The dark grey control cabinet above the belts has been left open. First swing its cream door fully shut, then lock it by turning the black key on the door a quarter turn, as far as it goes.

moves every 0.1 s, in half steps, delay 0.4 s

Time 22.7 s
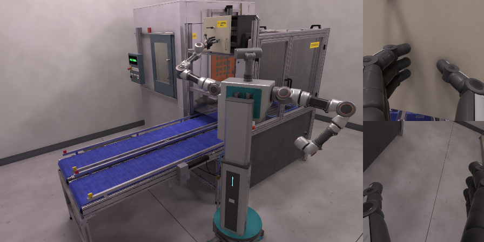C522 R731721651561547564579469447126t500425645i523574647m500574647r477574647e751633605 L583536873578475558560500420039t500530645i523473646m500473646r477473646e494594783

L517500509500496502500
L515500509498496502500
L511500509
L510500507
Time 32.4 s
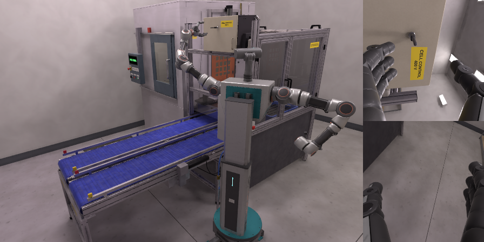C522 R731721651561547564579469447126t500425645i523574647m500574647r477574647e751633605 L548508866577478560482402488087t500552645i523450647m500448646r477449646e493574765

L498500500
hold
hold
hold
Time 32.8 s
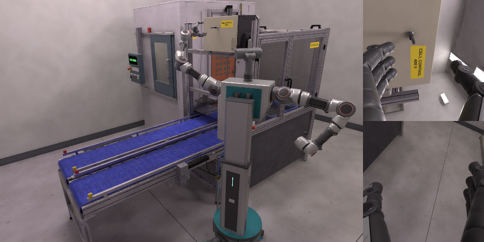C522 R731721651561547564579469447126t500425645i523574647m500574647r477574647e751633605 L548508866577477560482403485086t500552645i523450647m500448647r477449646e493574765

hold
hold
hold
hold
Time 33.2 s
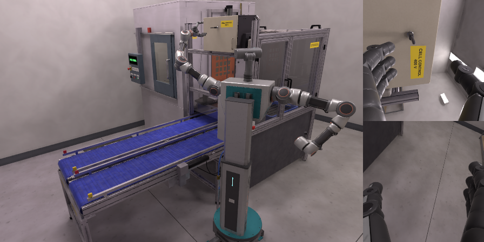C522 R731721651561547564579469447126t500425645i523574647m500574647r477574647e751633605 L548508865577477560482403486086t500552645i523450647m500448647r477449646e493574765

hold
hold
hold
hold
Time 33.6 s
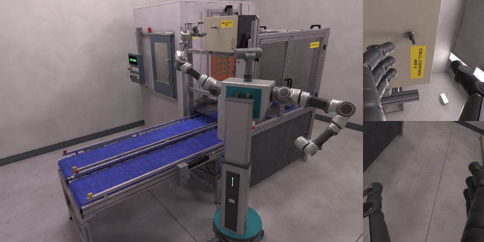C522 R731721651561547564579469447126t500425645i523574647m500574647r477574647e751633605 L548508866577477560482403486086t500552645i523450647m500448647r477449646e493574765

hold
hold
hold
hold
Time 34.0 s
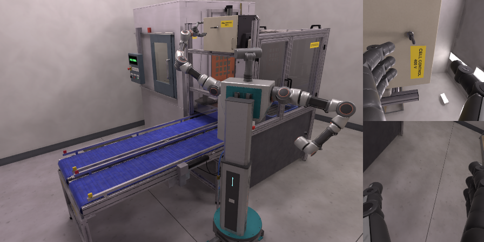C522 R731721651561547564579469447126t500425645i523574647m500574647r477574647e751633605 L548508866577477560482403486086t500552645i523450647m500448647r477449646e493574765

done
